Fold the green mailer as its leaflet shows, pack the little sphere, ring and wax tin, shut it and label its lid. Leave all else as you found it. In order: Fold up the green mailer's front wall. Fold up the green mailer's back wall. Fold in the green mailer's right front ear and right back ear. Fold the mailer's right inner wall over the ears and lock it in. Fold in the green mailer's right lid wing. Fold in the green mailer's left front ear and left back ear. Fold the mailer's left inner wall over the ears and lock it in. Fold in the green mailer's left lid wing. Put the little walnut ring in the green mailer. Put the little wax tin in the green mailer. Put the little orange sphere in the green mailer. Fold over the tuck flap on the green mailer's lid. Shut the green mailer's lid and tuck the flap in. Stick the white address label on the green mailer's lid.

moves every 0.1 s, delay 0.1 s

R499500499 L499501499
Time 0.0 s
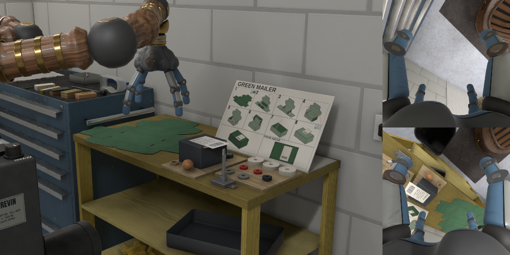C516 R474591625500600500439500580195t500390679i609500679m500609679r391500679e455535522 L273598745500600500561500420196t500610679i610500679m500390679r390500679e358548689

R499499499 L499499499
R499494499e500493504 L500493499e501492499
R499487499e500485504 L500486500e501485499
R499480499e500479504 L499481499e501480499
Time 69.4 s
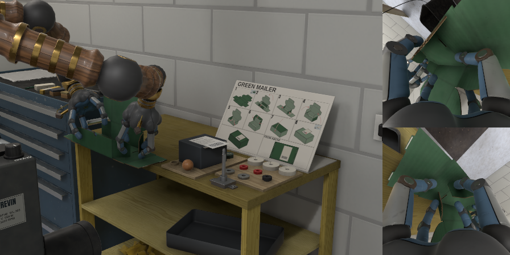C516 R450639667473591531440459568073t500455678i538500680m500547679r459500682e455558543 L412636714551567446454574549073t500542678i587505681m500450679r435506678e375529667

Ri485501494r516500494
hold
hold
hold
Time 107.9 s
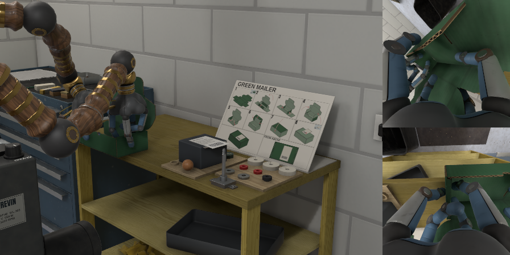C516 R447636674506599509506491599023t500488679i531500683m500531684r526500613e408605577 L419636712558566453448575541074t500543678i594505680m500450679r442485681e377530660

R498499502 Lt500506501i491496504
R499500502500499501500 Lt500507502i490498503
R501501502 Lt500508503i489499501
R501501502500499501500
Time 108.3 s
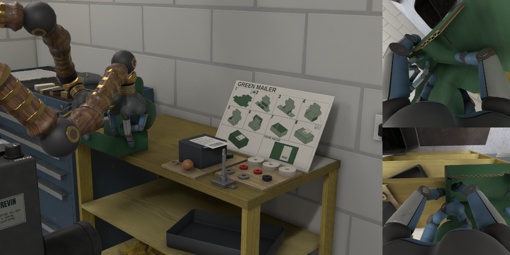C516 R448636674505599509505491599022t500488678i528502684m501529684r526500613e409604577 L419636712558566452449575541074t500543677i593503683m500450679r442485681e377530660

R500500501 Lt500502502i500502498
Lt500503502i504504497
R499500501 Lt500504503i505506496
Lt500506503i502506497
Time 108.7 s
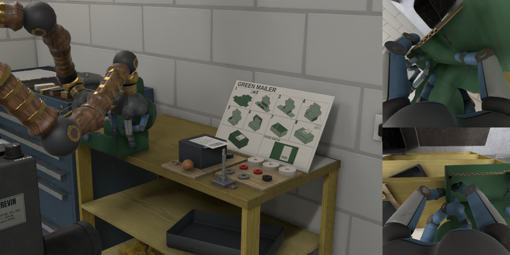C516 R448636674504600509504491600022t500488677i528503684m501529684r526500613e409604577 L419636712558566453449575541073t500542678i596505680m500450679r442485681e377530660

Lt500509503i496504499
Lt500511503i494499502
R499500500
R500499499502500502500
R501499498503500503500 Lt500504500i494493503
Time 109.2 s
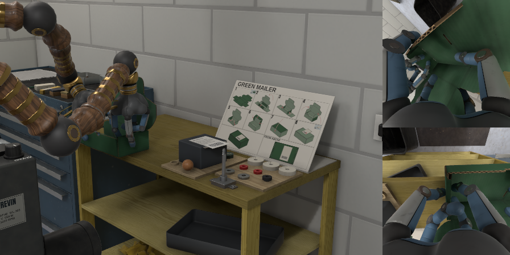C516 R449636674504600509504491600021t500488677i528503684m501529684r526500613e409604577 L419636712558566452448575541073t500542679i596509679m500450679r441485681e377530660

R502499498503500503500 Lt500505499i492490504
R502498498503500503500 Lt500507499i492488504
Rt500493504 Lt500509500i489489503
Rt500489506 Lt500510502i487493502
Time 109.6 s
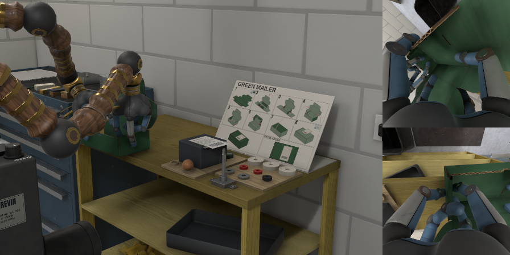C516 R450636673500599513504487599021t500489676i528503684m501529684r526500613e409605575 L419636711558566452449575542074t500543677i595502682m500450679r441484681e377530660

Rt500487507 Lt500511504i488499501
Rt500491504i497500499
Rt500501500i497500499 Lt500501503i501506498
Rt500507496i500499499m499500499 Lt500502504i502510497
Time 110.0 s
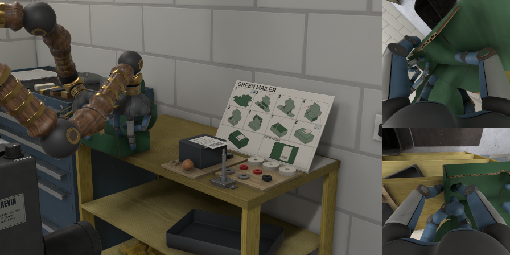C516 R449635674499599514504486599030t500476683i526502684m501526683r526500613e409605575 L419636711558566452449575542075t500544677i591500682m500450679r442484681e377530659

Rt500508496i485497493m499489496 Lt500502505i503512497
Rt500507497m499486494 Lt500505505i498512498
Rt500509495i487497495 Lt500509503i493507500
Rt500512493i492497496m497491496 Lt500513501i489499503
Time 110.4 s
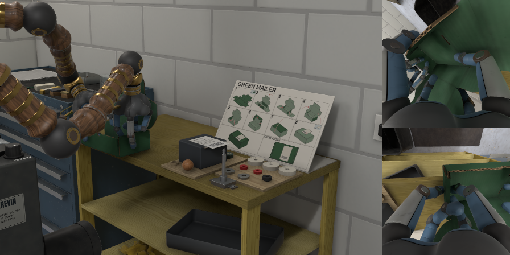C516 R449635673499599514504486599020t500482681i521501681m501522682r526500613e409605575 L419636711557566452449575542071t500540680i596512679m500450679r442483681e377530659

Rt500513492i494497498m496495498
Rt500514491i496496498m496497498
Rt500514492i497495499m496497499
hold
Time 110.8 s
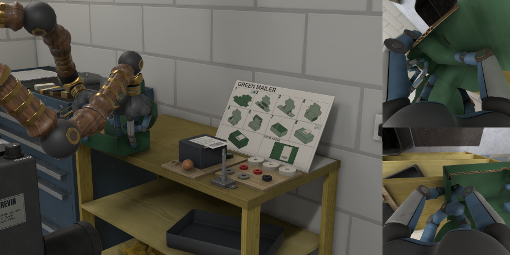C516 R450636673499599514504486599015t500485679i518501681m501520681r526500613e409605575 L419636711558566452449575542073t500543679i594512680m500450679r442483681e377530660

hold
hold
hold
R498501501494501495500 L500502500
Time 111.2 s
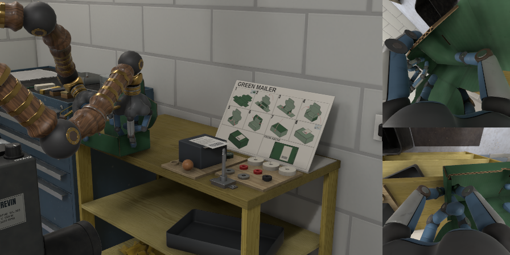C516 R450635673499599514504486599015t500485679i518501681m500520681r526500613e409605575 L419636711558566452449575541074t500543679i593512680m500450679r442483681e377530660

R498503502488501490500 L501502501
R498504502487501490500 L502502502
R498505501490501492500 L501503502
R498505500495500495500
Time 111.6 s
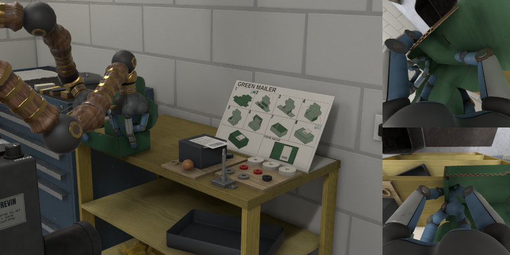C516 R450636674510600501504499600015t500485679i518501681m500520681r526500613e410602580 L420636712557566452449575542074t500543679i593513680m500450679r442484681e377530660

R499506499498500498500
R499507499t500500501 L500502500
R500510499
R500513499
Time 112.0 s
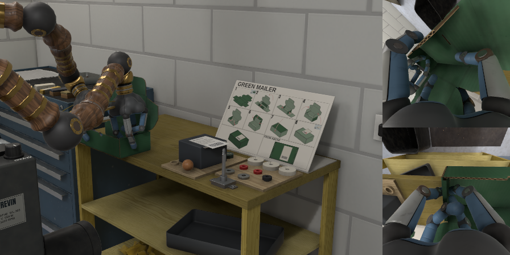C516 R449637674514599497504503600015t500485679i518501680m500520681r526500613e410601581 L420636712557567452449575542074t500543679i592513680m500450679r442484681e377530660

R499514498t500503498
R500511498t500506496m497498499
Rt500508494m497498499r499500504
hold
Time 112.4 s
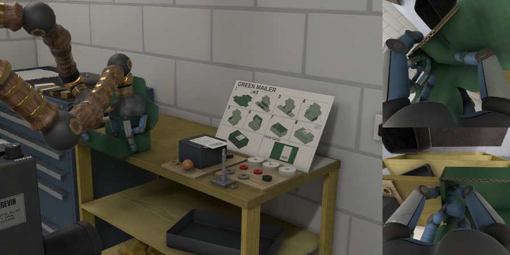C516 R449639674514599497504503600016t500483680i517500680m500518680r526500611e410601581 L420636712557566452449575542074t500544679i592513680m500450679r442484681e377530660

hold
Rt500503500r499500504
Rt500505499r498499506
Rt500493499i507500500m500507500r498499509
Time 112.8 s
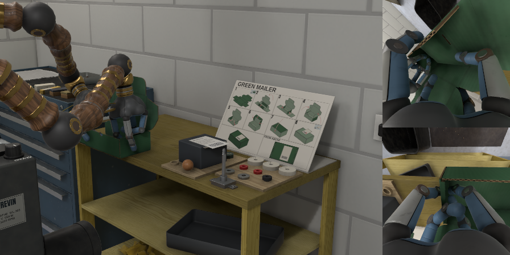C516 R449639674514599497504503600016t500483680i517500680m500518680r527500610e410601581 L420636712557567452449575542074t500543679i592513680m500450679r442484681e377531660

Rt500491499r497499510
Rt500490499r496499512
Rt500490499i507500500m500507500
Rt500490499i507500500m500507500
